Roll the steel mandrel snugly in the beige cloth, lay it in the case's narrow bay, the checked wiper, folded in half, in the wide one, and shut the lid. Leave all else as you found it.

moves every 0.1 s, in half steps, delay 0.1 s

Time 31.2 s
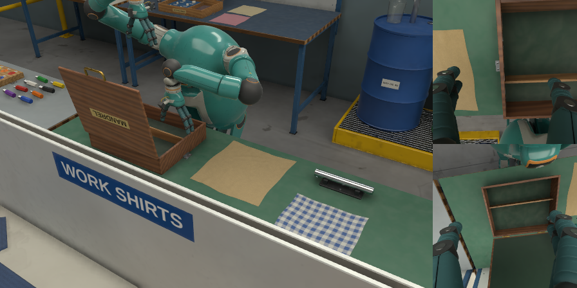C534 R420641661500600500579500439126t500425646i512574647m488574647e365619698 L456705595499600500421500561126t500575645i512426647m488426647e527660573

hold
B500501500
B499503500
B498506501
B497510502
B496513502
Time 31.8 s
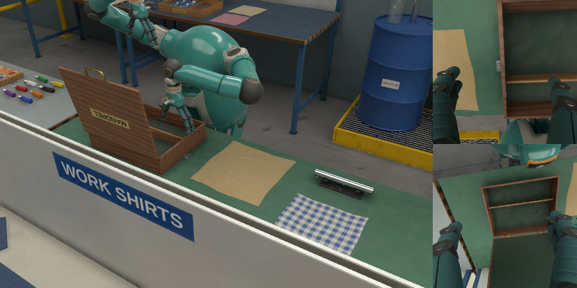C534 R421641661500600500579500439126t500425646i512574647m488574647e367619698 L457705594500600500421500561126t500575645i512426647m488426647e528660572

B494516502
B493519502
B493522503
B492525503
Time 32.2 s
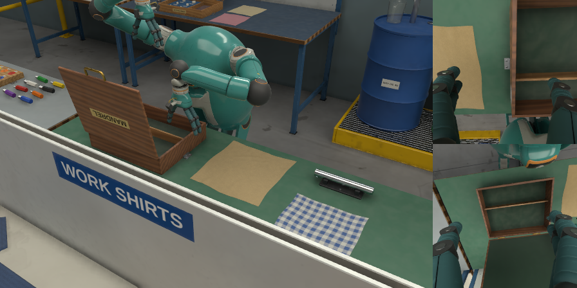C534 R428641658500600500580500440126t500425646i512574647m488574647e373619695 L465705592500600500420500560126t500575645i512426647m488426647e536660570

B491527504
B491529504
B490532504
B489534504
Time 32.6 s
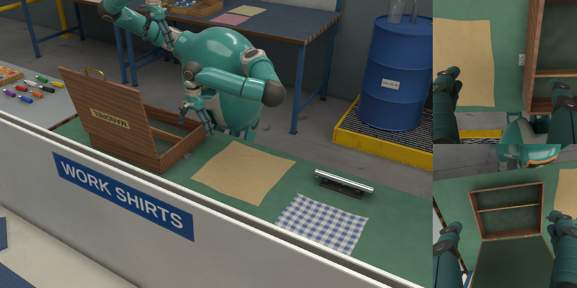C534 R440641654500600500580500440126t500425646i512574647m488574647e385619689 L477705588499600500420500560126t500575645i512426647m488426647e548660567

B488535505
B488536505
B488538505
B488539505
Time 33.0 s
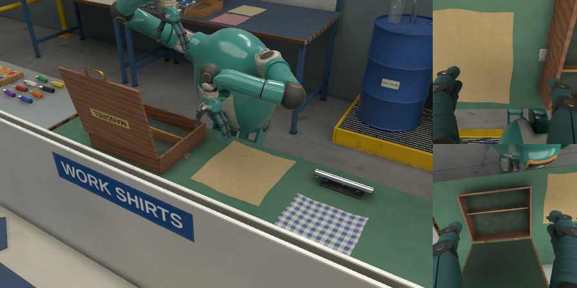C534 R455641648500600500581500442126t500425646i512574647m488574647e400619683 L494705582499600500419500558126t500575645i512426647m488426647e565660562

B487539505
B487539505
B487540505
B487540505
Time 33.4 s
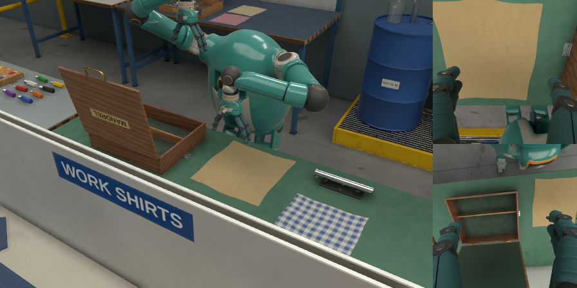C534 R473641641500600500582500443126t500425646i512574647m488574647e417619676 L512705576499600500418500557126t500575645i512426647m488426647e584660558

B487539505
B487538505
B488537505
B488537505
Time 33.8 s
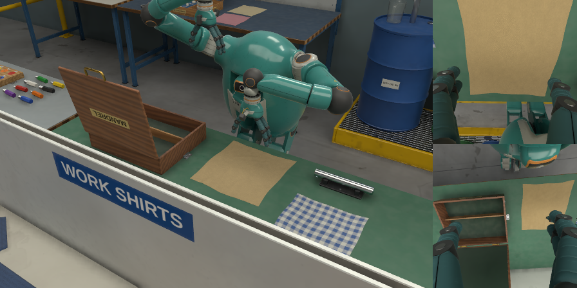C534 R491641635500600500583500444126t500425646i512574647m488574647e434619669 L531705571499600500417500556126t500575645i512426647m488426647e603660553

B489535505
B489533505
B490531504
B490529504
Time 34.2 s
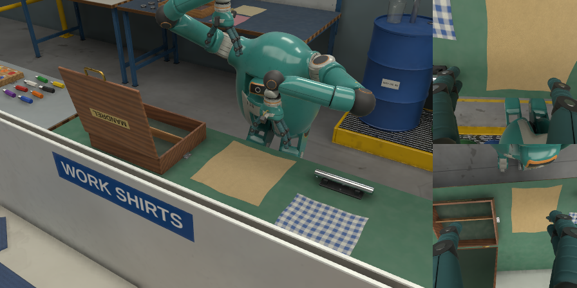C534 R507641630500600500584500445126t500425646i512574647m488574647e449619662 L548705566499600500416499555126t500575645i512426647m488426647e620660550

B491527503
B492524503
B493522503
B494519503
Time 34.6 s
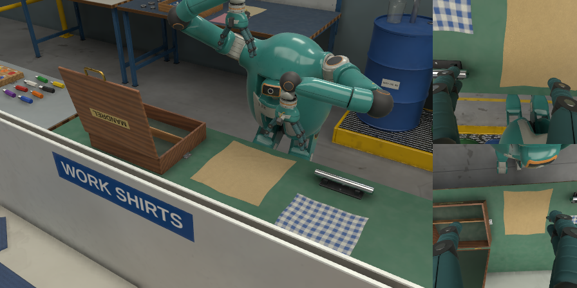C534 R519641626500600500584500446126t500425646i512574647m488574647e461619658 L561705563499600500416499554126t500575645i512426647m488426647e633660547

B495516502
B496512502
B497509501
B498506501
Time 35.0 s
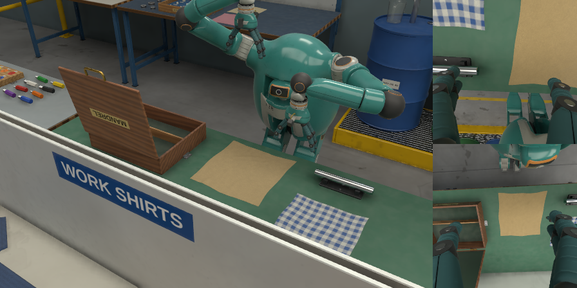C534 R527641624500600500585500447126t500425646i512574647m488574647e469619655 L569705561499600500415499553126t500575645i512426647m488426647e641660545

B499503500
hold
hold
hold
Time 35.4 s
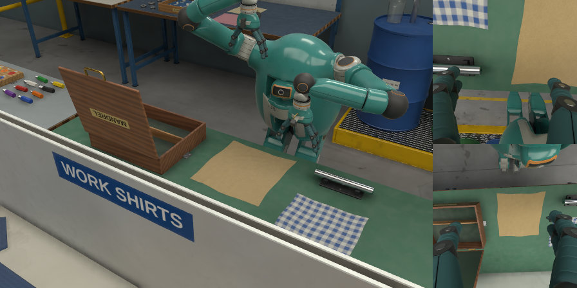C534 R528641623500600500585500447126t500425646i512574647m488574647e470619655 L571705560499600500415500553126t500575645i512426647m488426647e643660545

hold
hold
R497514499500524500500t500506500i500494500m500494500 L519502493500486500500
R494530496500552500500t500512500i500488500m500488500 L538504486500474500500
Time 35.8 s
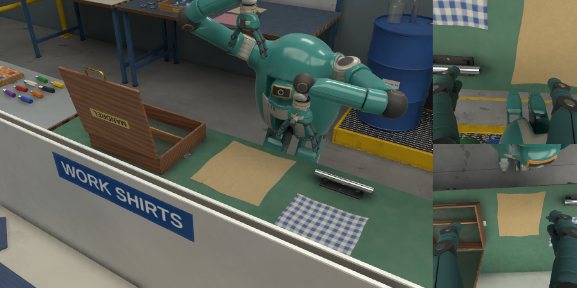C534 R528641623500600500585500447126t500425646i512574647m488574647e470619655 L571705560499600500415500553126t500575645i512426647m488426647e643660545

R492546493500578500500i500489500m500489500e485500529 L545504483500468500500
R491556491500594500500t500510499i500490499m500490499e487496533 L545504483500468500500
R489560492500604500500t500507500i500489500m500489500e489496532 L545506483500468500500
R489560492498606501500t500506500i500489500m500489500e490500525 L545504483500468500500
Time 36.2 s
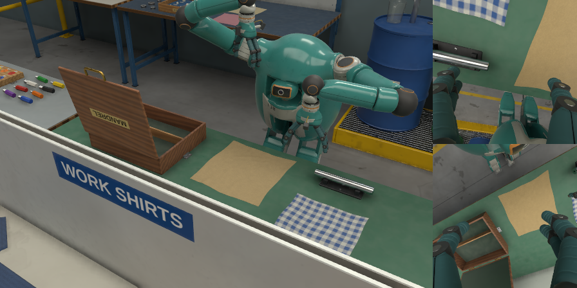C534 R527650622500600500547500412106t500437646i512561647m488561647e468619660 L579706557499600500406499534126t500575645i512426647m488426647e653658548

R489562492497606499500t500506500i500488500m500488500e490502525 L543506483502466499500
R491560491497604499500t500506500i500489500m500489500e493500521 L542502482500468500500
R489560492500606500500t500507500i500489500m500489500e496498515 L545506483499468498500
R489560492500606500500t500508500i500488500m500488500e496500511 L545506483500468500500
